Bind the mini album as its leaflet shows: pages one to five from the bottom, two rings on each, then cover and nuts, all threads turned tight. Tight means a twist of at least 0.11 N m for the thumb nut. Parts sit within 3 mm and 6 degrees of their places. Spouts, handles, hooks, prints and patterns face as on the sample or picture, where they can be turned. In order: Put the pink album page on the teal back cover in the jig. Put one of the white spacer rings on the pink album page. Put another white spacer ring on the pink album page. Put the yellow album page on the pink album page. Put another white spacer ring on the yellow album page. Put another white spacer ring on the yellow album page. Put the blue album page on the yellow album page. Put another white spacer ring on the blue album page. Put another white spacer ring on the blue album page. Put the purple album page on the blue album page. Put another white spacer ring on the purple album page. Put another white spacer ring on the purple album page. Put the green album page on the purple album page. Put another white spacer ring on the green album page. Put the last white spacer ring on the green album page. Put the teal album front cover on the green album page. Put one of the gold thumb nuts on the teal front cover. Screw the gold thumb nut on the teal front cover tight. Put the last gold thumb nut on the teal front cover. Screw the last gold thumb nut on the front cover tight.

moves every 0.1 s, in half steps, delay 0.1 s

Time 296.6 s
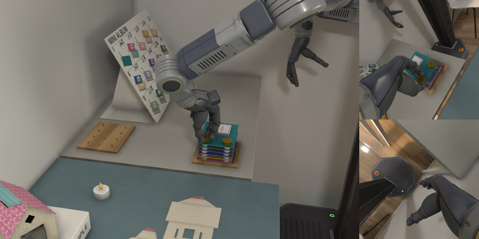C527 R612629588563576482424564508096t515488623i521606624m504606625r487607622l472604602e674587584 L513630480502600501421502439016t515469623i524439625m506437625r490458556l478458551e545536441

L497502504500604500500
L499502506498604502500
L499500506498604502500
L501500506500604500500e469490546
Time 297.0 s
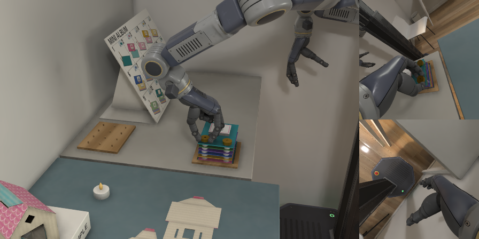C527 R612629588562576482424564508096t515488623i521606624m504606625r487607622l472604602e674587584 L513631480502600499401502513016t515469623i524439625m506437625r490458556l478458551e535535454

L501500506500600500500t499486496i498508497r500499500e483500526
L501500506500584500500
L503498506502562500500t500489497i498506498m500506498
L503498506500534500500t501496499i500502499m500502499
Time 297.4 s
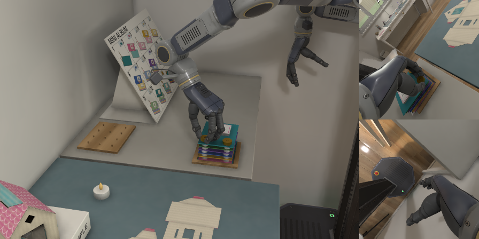C527 R612629588562576483424564508096t515488623i521606624m504606625r487607622l472604602e675586584 L513630480502600499428502570016t514469624i524440625m506437625r490457556l478458551e532533458

L502498504500510502500t501500500i501499500m500499500r500501500
Lt501502500i501498500m500498500
Lt500503500i500497500m500497500
Lt500504500i500496500m500496500
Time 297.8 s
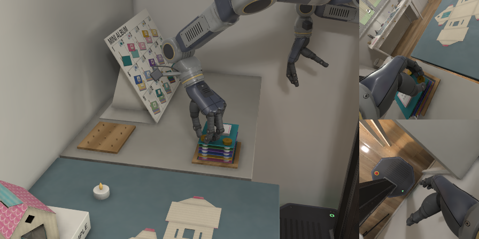C527 R612629588562576482424564509096t515488623i521606624m504606625r487607622l472604602e675586584 L513630481501600499432502573021t515472624i525437625m506435625r490458556l478458551e532532458

Lt500504500i499493500m500496500r500501502l500501501
Lr500501506l501502505
L502500502r500501506l500501504
Lt500501501i500499500l500501503
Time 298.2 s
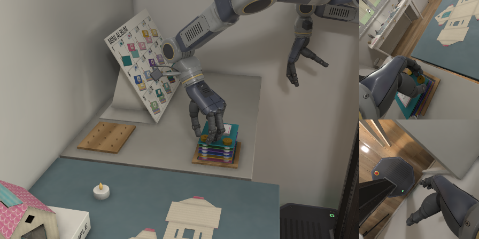C527 R612629588562576482424564509096t515488623i521606624m504606625r487607622l472604602e675586584 L513630481501600499431502573029t515475624i524430625m506431625r490459561l478460555e532532458

Lr500500502l500500502
Lr500500502e495490511
Lr500500502l501500502e492478519
Lr500500502e491474523
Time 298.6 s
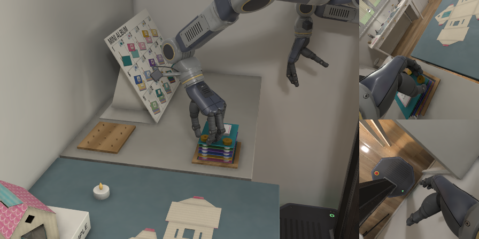C527 R612629588563576482424564509096t515488623i521606624m504606625r487607622l472604602e675587584 L513631481501600499431502573030t515476625i524430625m506431625r490460564l478460557e531530460

L502496500500480500500r500500502l500500502
L500494500500456500500
L502496500500430500500
L502498498500408500500
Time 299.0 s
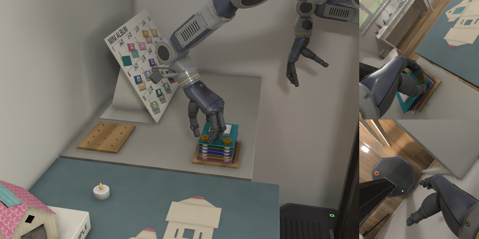C527 R612629588562576482424564508096t515488623i521606624m504606625r487607622l472604602e675586584 L513630481501600499412502548030t515476625i524430625m506431625r490460566l478460559e532530459

L502500498500398500500l501501501
L502500498500398500500
L502498500502398500500
L504498500502396500500e549506440
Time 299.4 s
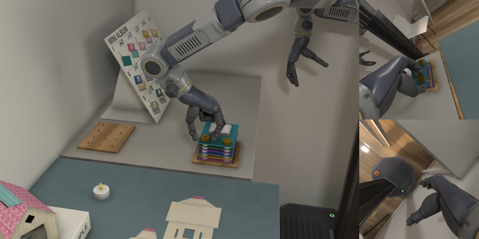C527 R612629588562576482424564509096t515488623i521606624m504606625r487607622l472604602e675586584 L513630480502600500404502472030t515476625i524430625m506431625r490460566l479461560e539535448

L504498498500396500500
L504498498498398500500
L502498500500398502500
L504498501500396502500
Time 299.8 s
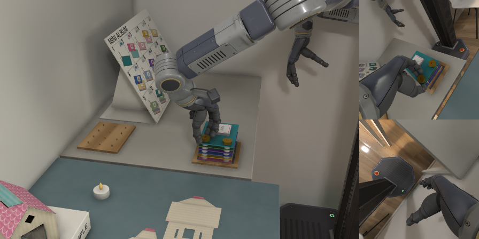C527 R612629588562576482424564509096t515488623i521606624m504606625r487607622l472604602e675586584 L513630480501600502453502412030t515476625i524430625m506431625r490460566l479461560e553534435

L504498501500396500500
L504498501500398500500
L504498501500398502500
L506498503500398502500
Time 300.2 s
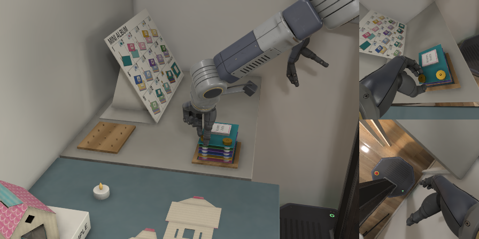C527 R612629588562576482424564509096t515488623i521606624m504606625r487607622l472604602e675586584 L513630480500600502530502404030t515476625i524430625m506431625r490460566l479461560e568529426

L504498503500396500500
L500498504500396500500
L499498504498396502500
L498496502498396502500e459492523
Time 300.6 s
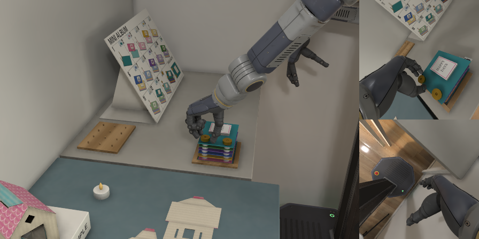C527 R612629588562576483424564509096t515488623i521606624m504606625r487607622l472604602e675586584 L513630481499600502589502454030t515476625i524430625m506431625r490460566l479461560e565518429

L498498500498396502500e474540503
L502502500498398500500
L502500502498398498500
L500500504498396498500e445582525
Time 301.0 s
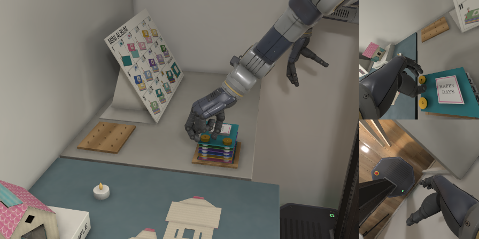C527 R612629588562576483424564509096t515488623i521606624m504606625r487607622l472604602e675586584 L513630480498600500595502531030t515476625i524430625m506431625r490460566l479461560e558529431

L501500506498396500500e442582535
L499500506498396500500
L497498504498396500500e457578544
L497498504500398500500
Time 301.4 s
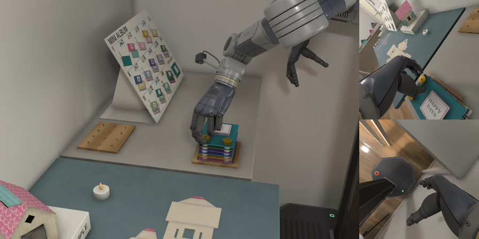C527 R612629588562576482424564509096t515488623i521606624m504606625r487607622l472604602e674587584 L514629480499600498545502589030t515476625i524430625m506431625r490460566l479461560e548547439

L499500504500412500500e478556535
L500500502500432500500
L500500502498462500500
L502500502500486500500
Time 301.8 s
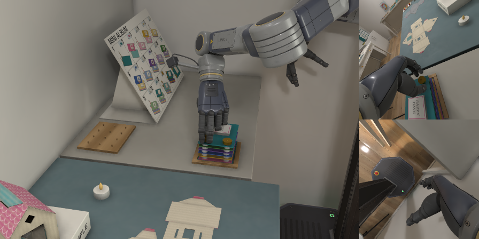C527 R612629588562576482424564508096t515488623i521606624m504606625r487607622l472604602e675586584 L513630481500600498495502600030t515476625i524430625m506431625r490460566l479461560e545556445

hold
hold
L500500502
L500504502t500495500i500504500m501504500
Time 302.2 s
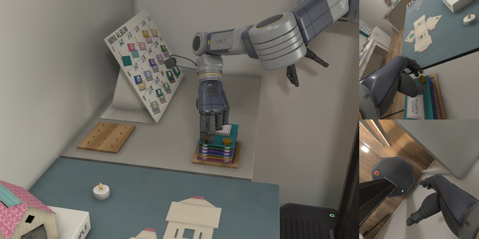C527 R612629588562576482424564509096t515488623i521606624m504606625r487607622l472604602e675586584 L513630481500600498494502600030t515476625i524430625m506431625r490460566l479461560e545556445

Lt500494500m501505500
Lt500494500i500505500m500505500
Lt500495500i500505500m500505500
Li500505500m499500500
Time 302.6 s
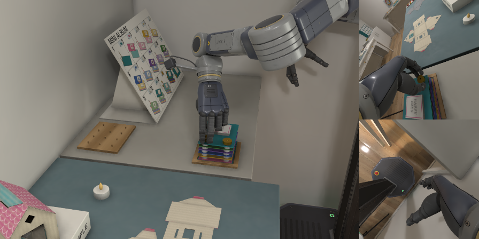C527 R612629588562576482424564509096t515488623i521606624m504606625r487607622l472604602e675586584 L513630481500600498494502600020t515470625i524436625m506435626r490460566l479461560e545557445

L502498502t500494498i499502499m500503498l500500499
Lt501488496i499503498m500506497r500500497l500500498
Lt501487495i499504498m500507497l501500497
L502498500500504500500t501490497i499504499r500500497
L502498500500524500500t500490497r500500497l501499497
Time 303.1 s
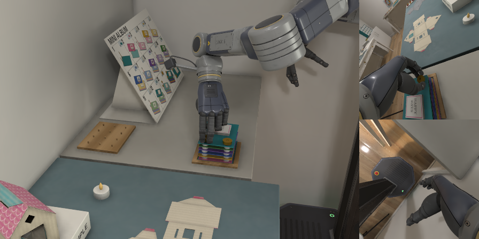C527 R612629588562576482424564509096t515488623i521606624m504606625r487607622l472604602e675586584 L513630481500600498494502600017t516468624i524437625m507435625r490460563l479461557e545557445

L502500500500550500500r500500497e504470485
L504500500500576500500l500500498
L504500500500594502500r500500497l500500498e522440465
L504500500500602502500t500489497i500504499m500507498l500500498e529424460
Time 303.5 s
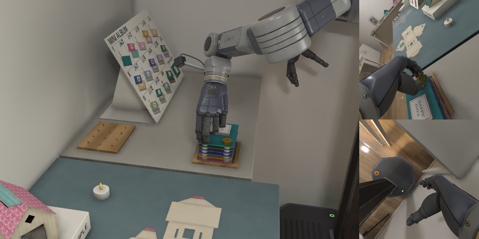C527 R612629588562576482424564508096t515488623i521606624m504606625r487607622l472604602e675586584 L513631481499600498538502592017t516468624i523437625m506436625r490460560l479461555e548547440

L504500500500602500500t500487496i500505499r500499497l500499498
L502500498500602500500t500485495i499506498m500508497l500499498e572450445
L502500498500604500500t500484495i499506498e601470435
L502500498500604500500r499499499l500499499e598468447
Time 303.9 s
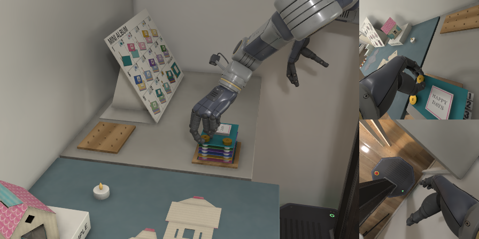C527 R612629588562576482424564508096t515488623i521606624m504606625r487607622l472604602e674586584 L514631481499600499592502538016t516468624i523438625m506436625r490459557l479460552e562535428

L500500498500604502500l500499499
L500500498502604502500
L498500498502604500500t499485495r500499499l500499499
L498500498502602500500
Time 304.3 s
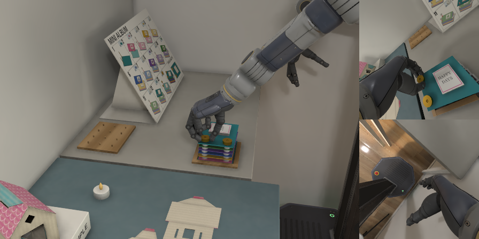C527 R612629588562576482424564509096t515488623i521606624m504606625r487607622l472604602e675586584 L514631481498600500592502461016t516468624i524438625m507436625r490458557l478459551e569522426

L498500500502602500500e474484515
L496498500500604500500
L496498502500604500500e469534508
L496500502502604500500e478568499
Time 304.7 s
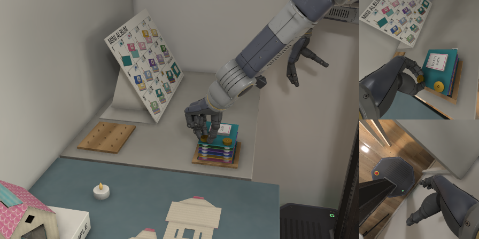C527 R612629588562576482424564509096t515488623i521606624m504606625r487607622l472604602e674587584 L514631480499600501536502407016t515468624i524438624m507436625r490458556l478458551e563523429

L498500500500602500500e459568513
L496500502500602500500e441552531
L497500504500604500500e431542545
L497500504500604498500
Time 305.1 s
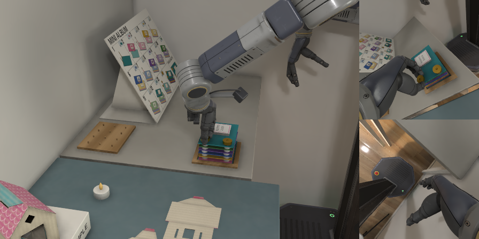C527 R612629588562576482424564509096t515488623i521606624m504606625r487607622l472604602e674587584 L514631480500600502459502409016t515468624i524438624m507436625r490458556l478458551e552535435

L497500506500602498500
L499500506500602500500
Re500498500 L499500506500604500500e452516554
L501500508500604500500
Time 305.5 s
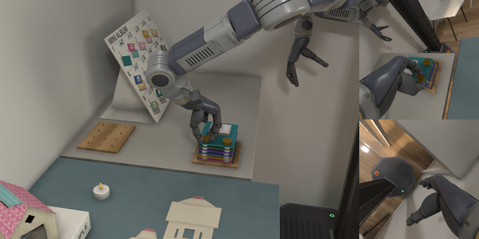C527 R612629588562576482424564509096t515488623i521606624m504606625r487607622l472604602e675587584 L513631480502600501407502465016t515468624i524438625m507436625r490458556l478458551e539537448

L501500508500602500500
L503500508500604500500
L503500506500600500500
L503498506500584500500e489486522
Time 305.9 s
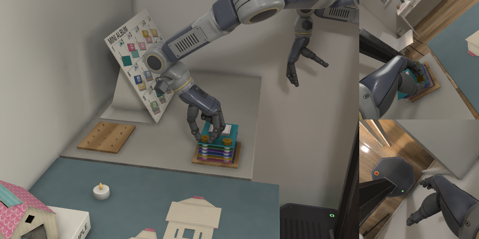C527 R612629588562576483424564508096t515488623i521606624m504606625r487607622l472604602e675586584 L513631480502600499409502541016t515468624i524438624m507436625r490458556l478458551e533534458

L503498506500562500500t500489497i499504499m499507498e497500506
L502498504500534500500t500496499i500501500m500502499
Lt500501500i500499500m500499500
Lt500502500i500498500m501498500
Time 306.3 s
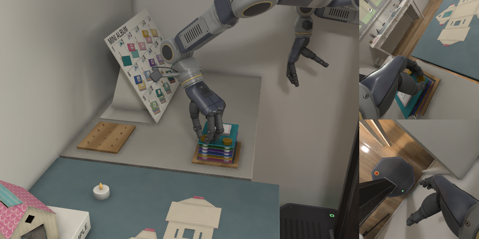C527 R612629588562576482424564509096t515488623i521606624m504606625r487607622l472604602e674587584 L513631481502600498432503573017t516469624i524437625m506435625r490458556l478458551e532533458

L502498502t499503500i500497500m500497500
Lt499504500i500496500m500496500
Li500497500
Lt500503500m500499500r500502503l500501501
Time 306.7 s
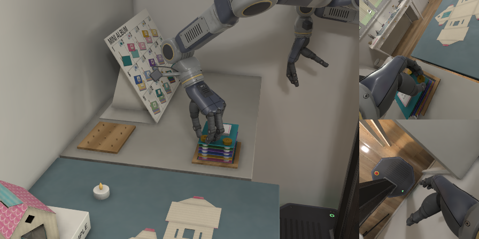C527 R612629588562576482424564508096t515488623i521606624m504606625r487607622l472604602e674587584 L513631481502600498431503573025t515472624i524433625m507432625r490458556l478458551e532533458

Lt500503500i500499500r500502506l501502505
Li500499500m499500500r500502506l500502504
Lm500499500r500500503l501502506
Li500499500r500500502e497492506
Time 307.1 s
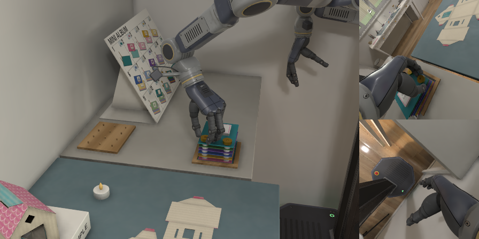C527 R612629588562576482424564508096t515488623i521606624m504606625r487607622l472604602e674587584 L513631481502600498431503573029t515475624i524432625m506431625r490460562l478460555e532533458

Lr500500502l501500504e494478515
L502498500500498502500l500500502e492472519
L502498502500478500500r500500502e497488508
L502496500500454500500r500500502l500500501
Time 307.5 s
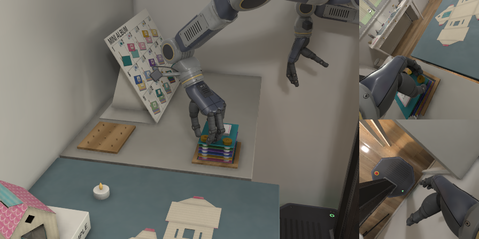C527 R612629588562576482424564508096t515488623i521606624m504606625r487607622l472604602e675586584 L513630481501600498429502571030t515476624i524431625m507430625r490460564l479461559e531530461

L502496498500428500500r500500502
L502498498500406500500
L502500500502398500500
L502498500500398502500
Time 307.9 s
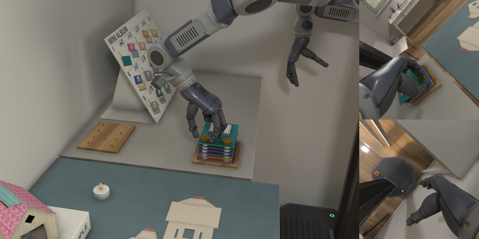C527 R612629588562576482424564508096t515488623i521606624m504606625r487607622l472604602e675586584 L513630481502600499402502519030t515476624i524431625m507430625r490460566l478461560e535534454

L502498498500398500500
L504498498500396500500
L504498500500396500500
L504498501500398502500
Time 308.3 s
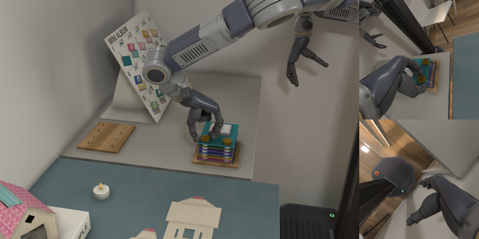C527 R612629588562576482424564509096t515488623i521606624m504606625r487607622l472604602e675586584 L513630480502600501418502443030t515476624i524431625m507430625r490460566l478461560e546536441

L504498500500398502500
L504498500500396500500e576482446
L504498501500396500500
L504498501500398502500
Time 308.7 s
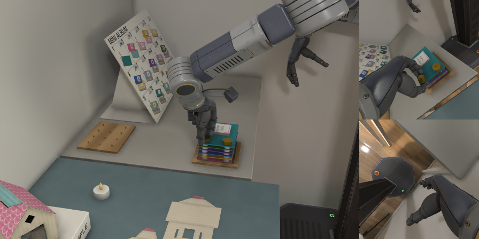C527 R612629588563576482424564509096t515488623i521606624m504606625r487607622l472604602e674587584 L513630480501600501483502401030t515476624i524431625m507430625r490460566l478461560e562533429

L504498501500398502500
L504498503500396500500
L504498503500396500500
L502498504500398502500
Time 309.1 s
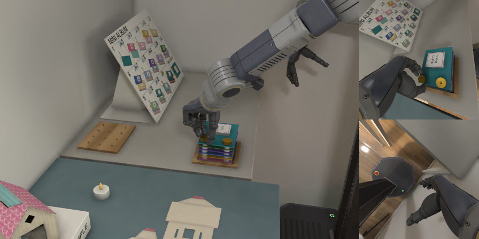C527 R612629588562576483424564509096t515488623i521606624m504606625r487607622l472604602e674587584 L513630480500600502558502419030t515476624i524431625m507430625r490460566l478461560e570523426

L499496506500398502500
L496496502498396502500e451490526
L498498500498396502500e481552496
L504502500498396498500e488592487
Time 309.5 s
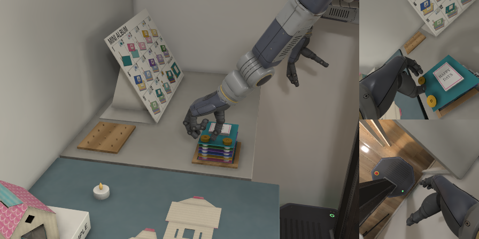C527 R612629588562576482424564508096t515488623i521606624m504606625r487607622l472604602e674586584 L513629481497600502599503484030t515476624i524431625m507430625r490460566l478461560e563522430

L504502500498396498500e467598506
L502500502498398498500e449592526
L499498506498398500500e442586539
L497498506498396500500
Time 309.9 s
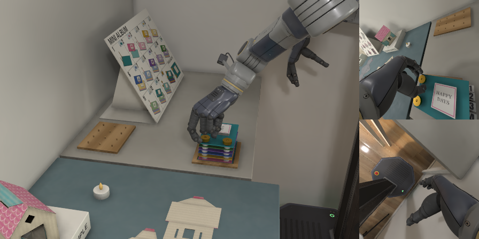C527 R612629588562576483424564509096t515488623i521606624m504606625r487607622l472604602e674587584 L514630480499600500581501559030t515476624i524431625m507430625r490460566l478461560e554542434

L499500504498396500500e452572550
L499500504500398500500e458558552
L497500504500414500500
L500500502500434500500
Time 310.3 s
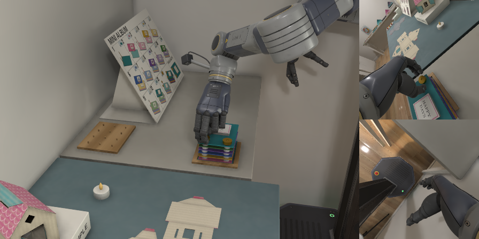C527 R612629588562576482424564508096t515488623i521606624m504606625r487607622l472604602e675587584 L513630481499600498517502598030t515476624i524431625m507430625r490460566l478461560e546556443

L500498500500464500500e492516515
L500498502500488500500
hold
hold
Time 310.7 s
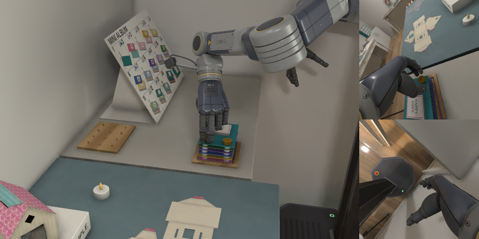C527 R612629588562576482424564509096t515488623i521606624m504606625r487607622l472604602e675587584 L513630481500600498494502600030t515476624i524431625m507430625r490460566l478461560e545558445

L502502502
L502504502t500497500i500503500m500504500
Lt500496500m500505500
L502500500i500503500
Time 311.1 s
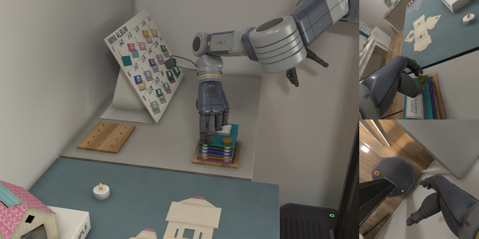C527 R612629588562576482424564508096t515488623i521606624m504606625r487607622l472604602e674587584 L513630481500600498494502600026t515474624i524433625m507433625r490460566l478461560e545558445

Lt500496500i500504500m500505500
Lt500497500m499500500
Lt500497500i500504500m500499500
Lt500501500i500499500m500501499
Lt501495499i499502500m500505499r500500499l501500499
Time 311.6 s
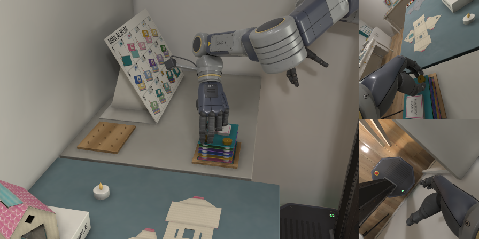C527 R612629588562576482424564508096t515488623i521606624m504606625r487607622l472604602e674587584 L513630481500600498494502600021t515471624i524436625m506434625r490460566l478461560e545558445

Lt501492498i499503499m500506498r500500497l501500497
Lt501494498i499503499m500505499
L502498502500504500500t500493498i500503499r500500497
L502500502500524500500t501492498i500503499m500506498r500500497l501500497
L502502502500548500500t500491498i500504499
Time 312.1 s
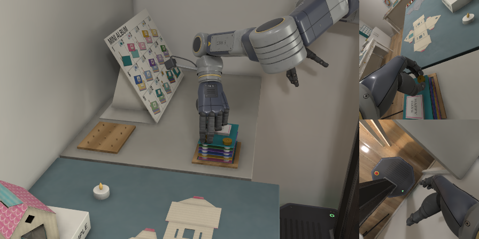C527 R612629588562576482424564509096t515488623i521606624m504606625r487607622l472604602e674587584 L513631481500600498498502600018t515469624i523437625m506436625r490460563l479461557e546557444

L504500500500576500500t500490498i499504499m500507498r500500497e513454472
L504500500500596502500r500499497l500500498
L502500500500602502500t500489497i499505499m499507498l500500498e533426456
L502500500500602500500t500486496m499508497r500499497l500500498
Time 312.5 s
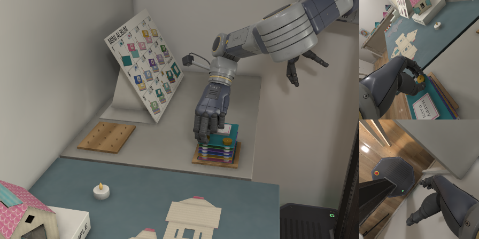C527 R612629588562576482424564508096t515488623i521606624m504606625r487607622l472604602e674587584 L513631481499600498556502583017t516469624i523437625m507437625r490460559l479461554e551545437

L502502498500602500500t500485495i499506498l500499498e567440451
L502502498502604500500r499499498e594460442
L504500498502604500500e593458452
L502500498500604502500t499485495r500498499l500499499
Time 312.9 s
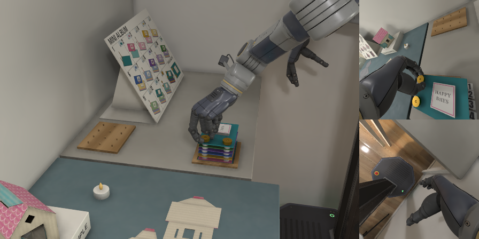C527 R612629588562576482424564508096t515488623i521606624m504606625r487607622l472604602e675586584 L514631481499600500598501519016t516468624i523437625m506437625r490459557l479460552e567533426

L500500498500604502500
L498500498502602500500
L496500499502602500500
L496500499502604500500
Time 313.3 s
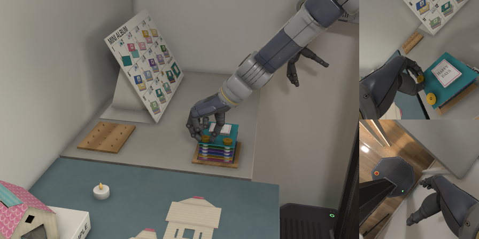C527 R612629588562576482424564509096t515488623i521606624m504606625r487607622l472604602e675586584 L514631481499600501583502444016t516468624i523437625m506437625r490457556l478459551e568520428

L496500499500604500500e464506517
L496500500500602500500e469538508
L496500500502602500500e476562501
L496500500502604500500e467576508
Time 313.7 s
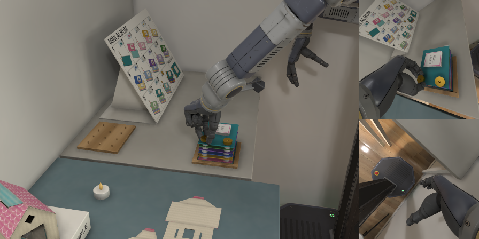C527 R612629588562576482424564509096t515488623i521606624m504606625r487607622l472604602e675586584 L514631480499600502518502402016t516468624i523437625m506437625r490457556l478459551e562527430

L496500500500604500500t498486495m500509496l500499500e447564527
L496502500498602500500
L496502502498602500500
L497500506500604500500e431522559
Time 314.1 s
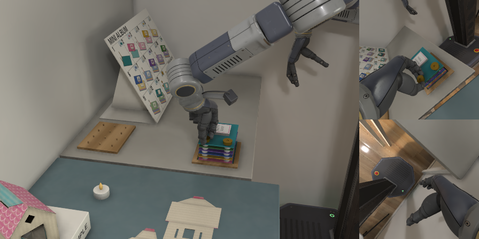C527 R612629588562576482424564509096t515488623i521606624m504606625r487607622l472604602e675587584 L514631480501600501442502418016t515468623i523438625m506436625r490457556l478458551e549535438

L497500506500604500500
L497500506500602500500
L499500506500602500500
L499500506500604500500
